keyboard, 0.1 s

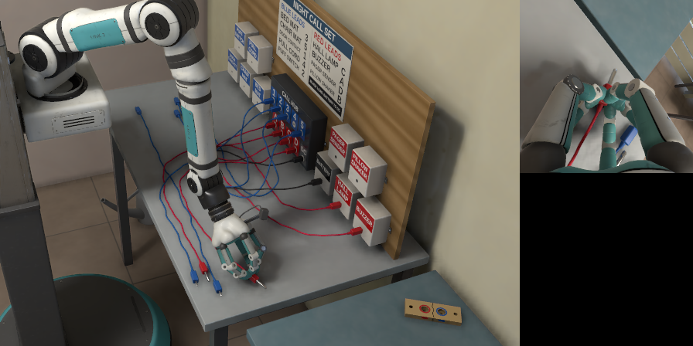R 35 1170 1149, 47 71 -53, -86 22 -47, 8, tips 0 -11 140, 5 -2 137, 7 9 140, -3 14 141, -12 -10 142. Base. Camera 1201, 3 60 80, 100 -5 0

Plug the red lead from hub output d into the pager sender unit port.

> a1 r9 x8 thumb 0 -4 3 index 5 -1 5 middle 3 4 5 ring -3 4 5 little -5 -2 5
